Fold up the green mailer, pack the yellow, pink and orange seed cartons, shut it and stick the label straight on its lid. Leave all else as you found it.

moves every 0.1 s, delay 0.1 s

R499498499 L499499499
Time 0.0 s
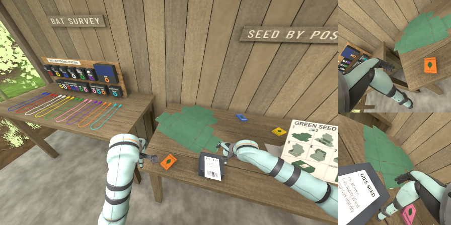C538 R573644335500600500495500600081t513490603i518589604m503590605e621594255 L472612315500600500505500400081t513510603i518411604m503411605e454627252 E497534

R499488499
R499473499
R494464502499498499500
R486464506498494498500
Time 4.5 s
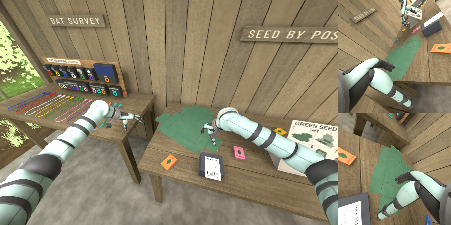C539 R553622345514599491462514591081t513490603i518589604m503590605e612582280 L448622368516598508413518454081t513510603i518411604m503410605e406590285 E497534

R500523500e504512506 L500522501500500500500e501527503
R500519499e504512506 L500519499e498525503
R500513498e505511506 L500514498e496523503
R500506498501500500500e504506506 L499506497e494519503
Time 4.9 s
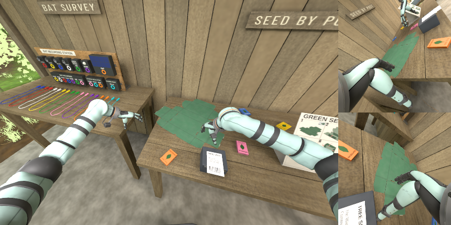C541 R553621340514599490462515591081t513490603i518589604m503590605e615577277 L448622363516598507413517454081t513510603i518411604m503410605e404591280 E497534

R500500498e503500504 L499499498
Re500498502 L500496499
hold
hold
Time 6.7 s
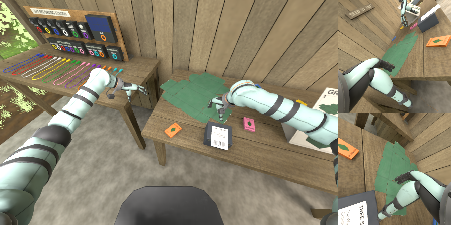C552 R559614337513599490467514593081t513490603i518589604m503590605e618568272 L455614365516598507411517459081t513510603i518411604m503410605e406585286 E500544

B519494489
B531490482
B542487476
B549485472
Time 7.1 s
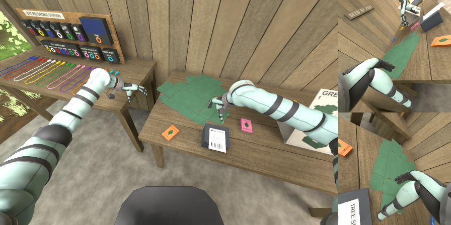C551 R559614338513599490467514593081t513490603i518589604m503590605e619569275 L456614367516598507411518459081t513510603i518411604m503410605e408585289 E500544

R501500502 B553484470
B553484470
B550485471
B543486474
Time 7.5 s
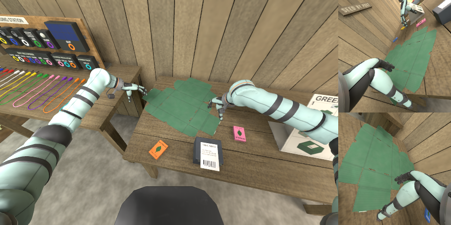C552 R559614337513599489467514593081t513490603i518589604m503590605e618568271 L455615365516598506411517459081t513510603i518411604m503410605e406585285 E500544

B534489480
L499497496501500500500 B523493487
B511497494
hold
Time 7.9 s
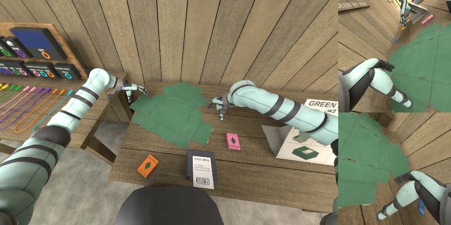C552 R559614336513599489467514593081t513490603i518589604m503590605e617568269 L455615364516599507411517459081t513510603i518411604m503410605e405585283 E500544

hold
hold
hold
hold
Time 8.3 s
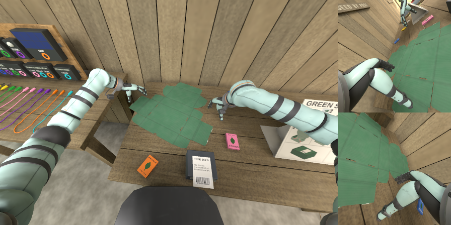C551 R559613337513599490467514593081t513490603i518589604m503590605e619568273 L455614366516598508411518459081t513510603i518411604m503410605e406585286 E500544

hold
hold
hold
R499515498 L499514498
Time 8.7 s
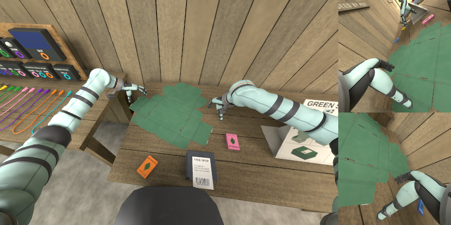C552 R559614337513599490467514593081t513490603i518589604m503590605e618568271 L455615365516598507411517459081t513510603i518411604m503410605e406585285 E500544

R499532499 L500532499
R499538500 L500538500
R499538500 L500536500
R498537499 L499536498
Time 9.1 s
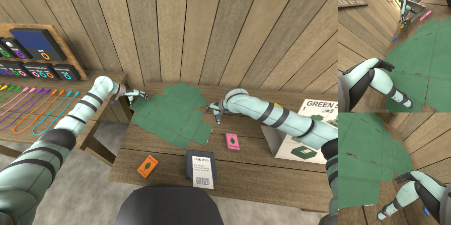C552 R559626337513599489467514593081t513490603i518589604m503590605e617575271 L455626366516598507411518459081t513510603i518411604m503410605e409590285 E500544

R498534499501499500500 L499533498
R499523499 L499522498
R500511499 L500510498
R500505499 L500505499
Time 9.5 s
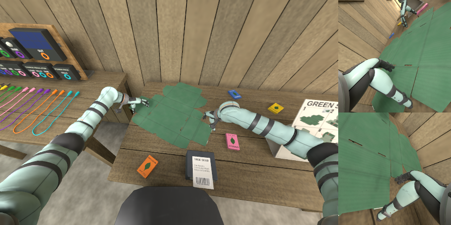C552 R558640337513599490466514593081t513490603i518589604m503590605e614583269 L455640365516598507411518459081t513510603i518411604m503410605e414594284 E500544

R500504499 L500505499
R500502499
hold
R500500499
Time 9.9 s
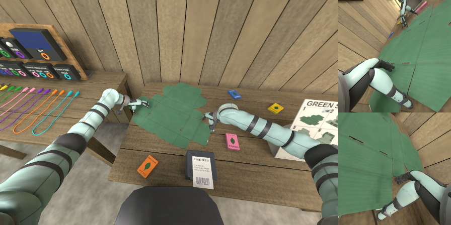C552 R558643338513599490466513593081t513490603i518589604m503590605e613584269 L455643366516598507411518459081t513511603i518411604m503410605e415595284 E500544

hold
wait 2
R497499498 L503498500
R495498498 L505498499
R498498501499496500500 L503498490500496500500
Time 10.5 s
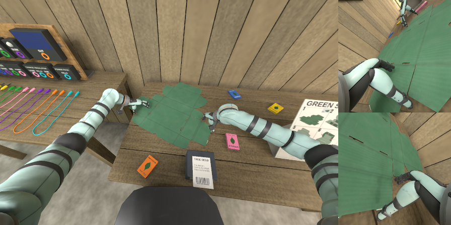C552 R557643337513599491466513593081t513490603i518589604m503590605e613585269 L456643366516598507411517459081t513511603i518411604m503410605e415595284 E500544

R503498505500493500500 L501498479500492500500
R505498506500491500500 L500498475501491499500
R506498507500491500500 L500498475500491499500
R505498507500492500500m500501500 L500498476500492500500t501499500
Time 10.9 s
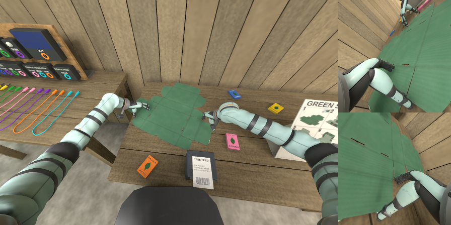C552 R558643339514599492458514590081t513490603i517589604m504589605e613583270 L456643359515598509415517450081t512511603i518411604m503410605e408600276 E500544

R504499507500492500500 L501499478500493500500
R503499506500492500500 L501499479500493499500
R502498506500492500500 L501499478500492499500
R502498509500491500500 L502499473500490500500t502500500
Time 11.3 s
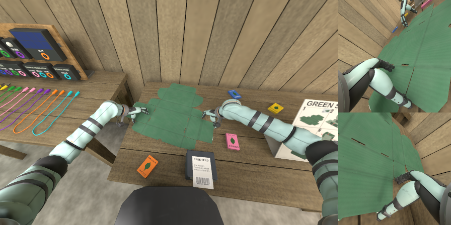C552 R560643343515599493447514584081t513490603i517589604m504589605e613582271 L456643349513598511422517440081t512510603i518411604m503410605e401603266 E500544

R502499510500489500500 L503499469499489500500
R500499509500489500500 L503499469500489499500
R498498507500490500500 L502499472500490499500
R497499506500491500500 L502498476500492500500
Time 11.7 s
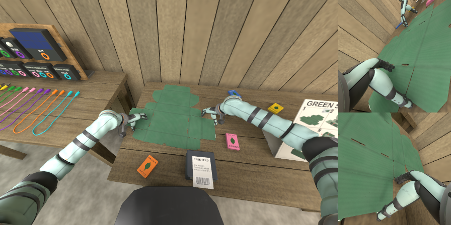C552 R561643347515599495434514574081t513490603i517588604m504590605e611581274 L457643337512598513432518428081t513511603i518411604m503410605e396607254 E500544

R497499505501493500500 L502499479500493500500
R496498502501495500500i501501500 L500500482500494500500
R495498500500496500500 L499499485499496500500t501499500
R495499498500497500500i501502500 L498499488499498500500
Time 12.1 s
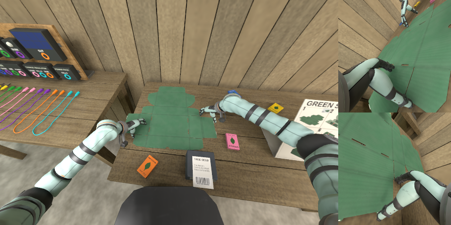C552 R559643350516599498426513566081t513490603i518589604m504590605e609582276 L458642327510598514442518421081t513511603i518411604m503410605e396612243 E500544

R496497497500498500500 L496498490500498500500
R501489500 L494490490
R505482504 L494482492t499501500
R504486503i499500500 L496486495
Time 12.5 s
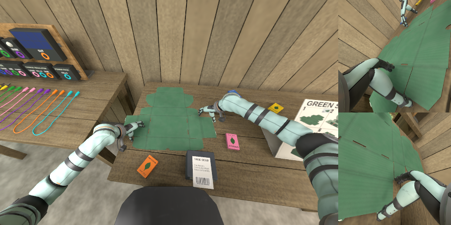C552 R559641350516599498424513564081t513490603i518590604m504590605e609581276 L456641323510598514444517419081t514510603i518411604m503410605e395611240 E500544

hold
hold
hold
hold
hold
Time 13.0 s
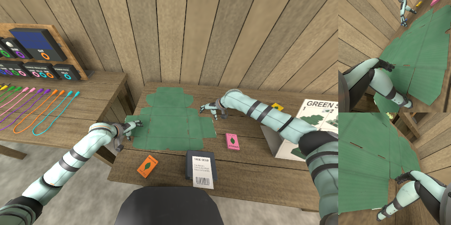C552 R560638351516599498424513564081t513490603i517590604m504590605e610579277 L455638322510598514444517419081t513511603i518411604m503410605e393610240 E500544

L500498499
R501498499 L500497499
hold
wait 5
R494479495 L502481499
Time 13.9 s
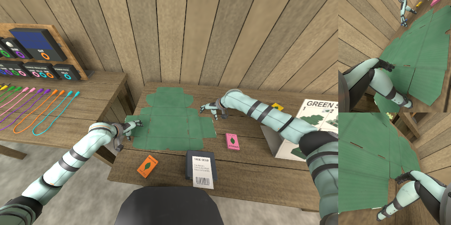C552 R560638351516599498424513564081t513490603i517590604m504590605e610579277 L455637322510598514444517419081t513511603i518411604m503410605e393610240 E500544

R486463491500499500500 L504465499500502500500e495491515
R473472489500495502500 L502473496500511500500e489486513
R462487489499491503500 L500489491500520500500
R456496489499489504500 L498497489500525500500
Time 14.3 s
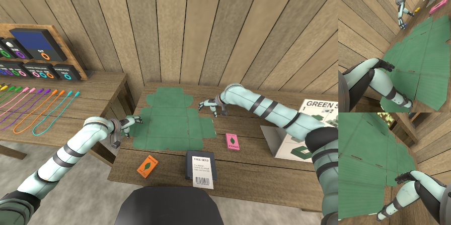C552 R553628348515599499422512561081t513490603i517590604m504590605e610575278 L456628321511599513438517424081t513511603i518411604m503410605e390606244 E500544

R454500489500488505500 L497501487500526499500
R454500488500489505500 L497502485500525499500
R455500488500489504500 L497502484500525500500e494490504
R455500489500489504500 L497503484500526500500
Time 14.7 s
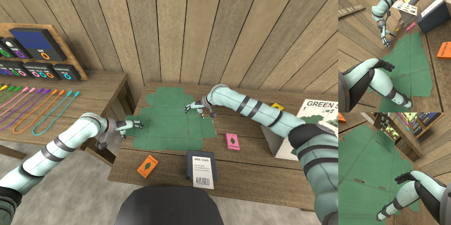C552 R531627343508600500411507545081t513490603i517590604m504590605e601579284 L455628315516598508412518457081t513511603i518411604m503410605e382597246 E500544

R455501489499489505500 L498503485500524500500
R456501489499489505500 L499501491499515500500
R459500489500490504500
R475499493500494503500
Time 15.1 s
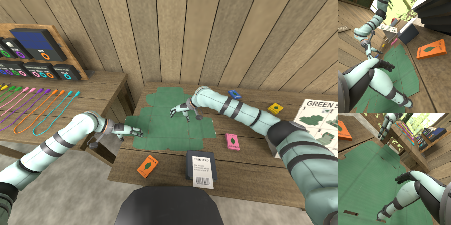C552 R511629338502600500404502529081t513490603i517590604m504590605e589583289 L454630310517598503403518483081t513511603i518411604m503410605e382595248 E500544

hold
L501498498
R502499499
R501499499
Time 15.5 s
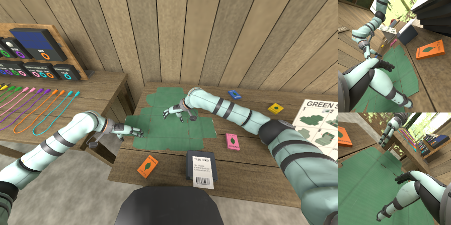C552 R506629337500600500403500526081t513490603i517590604m504590605e588584290 L454630310517598503403518483081t513511603i518411604m503410605e382595248 E500544

hold
hold
hold
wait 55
R501503499e500503502 L501503499e495495505
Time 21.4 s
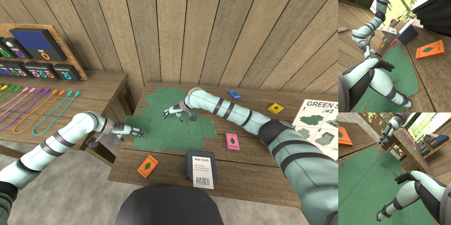C552 R506629337500600500403500526081t513490603i517590604m504590605e588584290 L454630310517598503403517483081t513511603i518411604m503410605e382595248 E500544

R501511499e501509504 L501511499e489491510
R500515499e503514506 L500514500e487492512
R500510500e503511506 L500510500e489493510
R501501499e502503504 Le493492507
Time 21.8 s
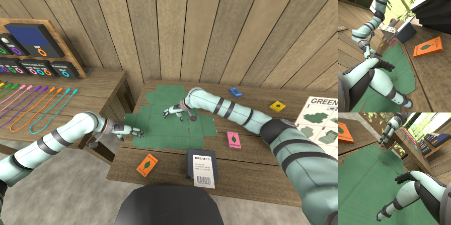C553 R506629335500600500403500526081t513490603i517590604m504590605e589583289 L454630308517599503403517483081t513511603i518411604m503410605e378587249 E500544

R501496498
L501496498
hold
hold
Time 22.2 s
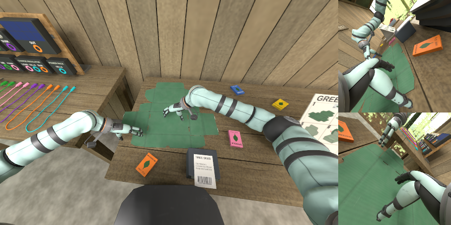C553 R506627334500600500403500526081t513490603i517590604m504590605e590581289 L454628306517598503403517483081t513511603i518411604m503410605e376583249 E500544

hold
hold
hold
hold
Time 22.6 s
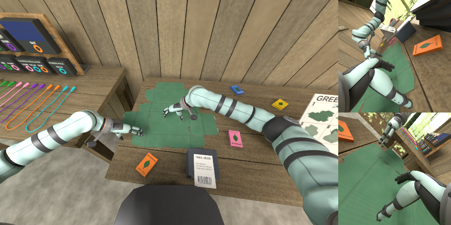C553 R506627334500600500403500526081t513490603i517590604m504590605e590581289 L454628306517598503403518483081t513511603i518411604m503410605e376583249 E500544

Rt500498500i500501500
Rt500493497i500508496m500505497
Rt500486492i500515491m500512493
Rt499483488i500517488m500518488
Rt500485489i500515489m500513491
Rt500491492i501511491m500511492
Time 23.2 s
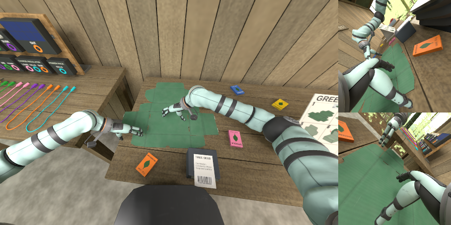C553 R506627334500600500403500526081t512475595i517603597m503603597e590581288 L454628306517598503403517483081t513511603i518411604m503410605e376583249 E500544

Ri501508492
Ri501506494
Ri500504495
Ri500503496m500500499
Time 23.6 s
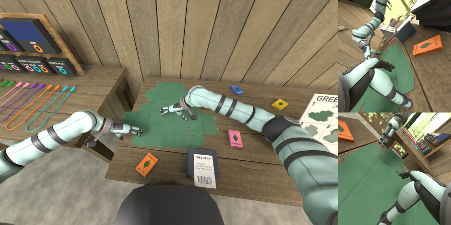C553 R506627334500600500403500526081t513469589i518610592m503611592e590581289 L454628306517598503403517483081t513511603i518411604m503410605e376583249 E500544

Ri500503496
Ri500503496
Ri500502497
Ri500502497 Li499500500m500511500
Ri500502497 Li497500500m500533492
Ri500502497 Li496500499m501548473
Ri500502496 Lm502541461
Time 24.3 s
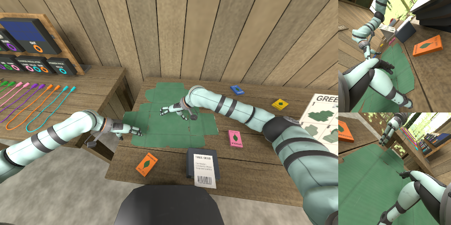C553 R506627334500600500403500526081t513469589i517610592m503610591e590581289 L454628306517598503403517483077t513511603i516411604m503431602e376583249 E500544

Li498500499m502522465
hold
Ri500499500 Li499497499
hold
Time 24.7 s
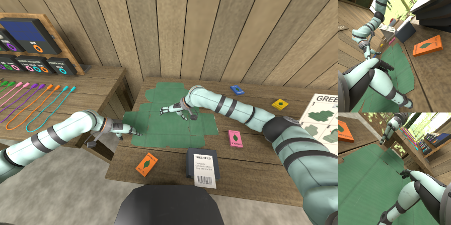C553 R506627334500600500403500526081t513469589i517612588m503610591e590581289 L454628306517598503403517483059t513511603i513414605m505463563e376583249 E500544

Lm500500499
hold
hold
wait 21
R501508502500501499500 L501506507500502500500t500491500i500505501
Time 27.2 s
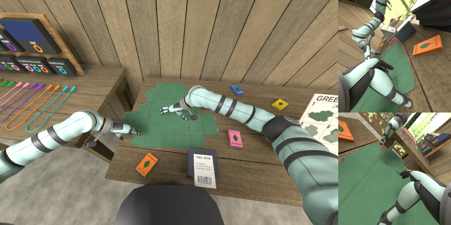C553 R506627334500600500403500526081t513469589i517610590m503610591e590581289 L454628306517598503403517483061t513511603i513411604m505463562e376583249 E500544

R501518505500502499500 L501513514501503500500t500487496i500509499
R502522506500502499500 L501509510t500484490i500511496
R502520505500502499500 Lt500486488i500512489
R501515502 Lt500492491i500511488
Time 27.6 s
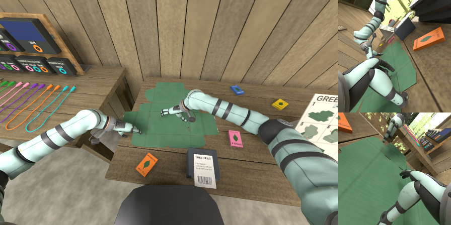C553 R507636336501600499404502528081t513469589i517610590m503610591e587584288 L455632310518598503403518486040t513496598i513422602m505463562e379586252 E500544

R500510499 Lt500496495i500506492
R501507499 Lt500498498i500503496
R501507499 L501499500t500498500i500501500
R501508499 Lt500489498i501511496m500500498
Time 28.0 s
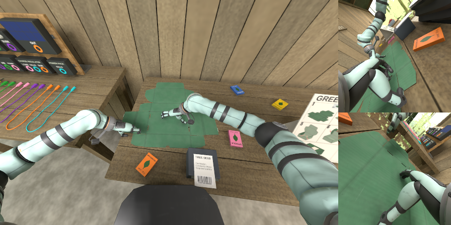C553 R507641337501600500404501529081t513469589i517610590m504611590e586587287 L455632311517598503403518486030t513490591i513431592m505463562e379586252 E500544

R501510499 Lt500497499i500501499m500501500
R500509499 Lt500492498i501508497m500500498
Ri501499500m500498503 Lt500505500i499495501m500500501
Ri501498500m500497504
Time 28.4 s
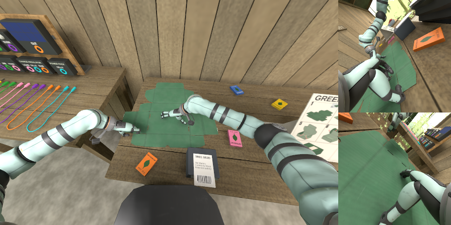C553 R507642338500600501404499529081t512468589i517611589m503612588e585589287 L455633311517598503403518486020t513483590i514437590m505464561e379586253 E500544

Lt500506501
Ri500498501m500497505
Rm500495505
Rt500501500m500495506 L499499501
Ri500499502m499494506
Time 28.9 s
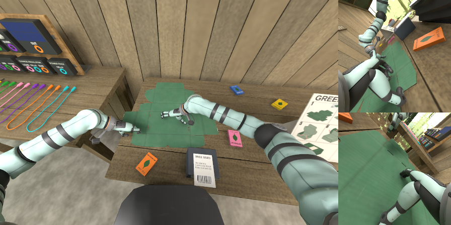C553 R507642338500600501404499529081t513468589i518610589m504614588e585589287 L455632311517598503403518486028t513488591i513433591m505463562e379586253 E500544

Rm499493506
Rm499493506
Rt501501501m499492506
Ri500498501
Rm499491506 L501504500
